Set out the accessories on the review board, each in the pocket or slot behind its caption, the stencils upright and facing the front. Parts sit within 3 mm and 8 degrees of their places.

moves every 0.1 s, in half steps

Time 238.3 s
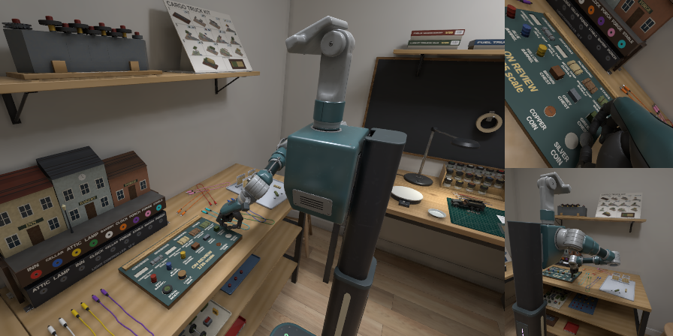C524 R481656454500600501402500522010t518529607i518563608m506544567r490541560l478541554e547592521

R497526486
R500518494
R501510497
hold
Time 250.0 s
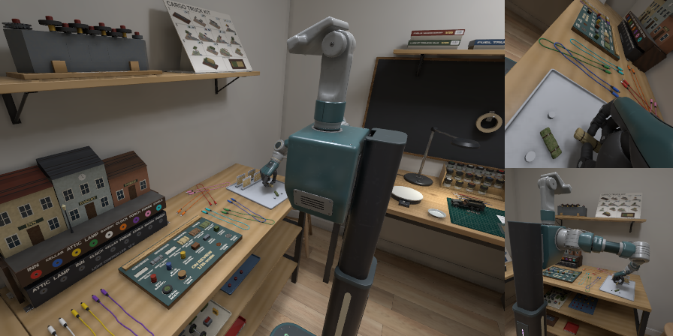C524 R526657549500600501425501434004t518533606i518559608m507545563r490542556l478541552e599565527

R426496404498530501500e500494500
R426496404498530501500e489498504
R426498404500528500500e483498506
R425498406501528502500e469502509
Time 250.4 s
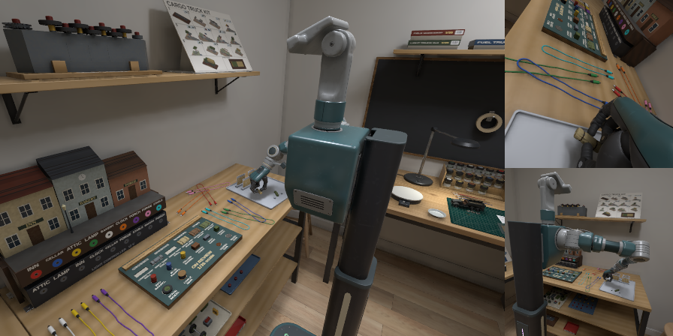C524 R511657530500600501413501450004t518533606i518559608m507545563r490542556l478541552e598564528

R431496410500528500500e459502511
R437498415500526500500e451500512
R439496420500524500500e448504511
R441496422500524500500e453520507
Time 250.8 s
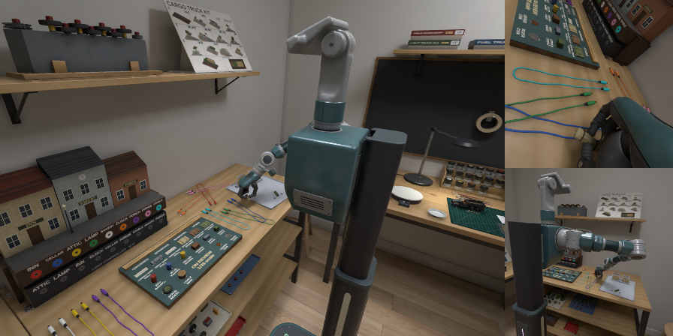C524 R497657514500600502406501466004t518533606i518559608m507545563r490542556l478541552e589564530

R440496420500526500500e458538503
R435498415501528502500e448554498
R426498410501528502500
R423498407501530502500
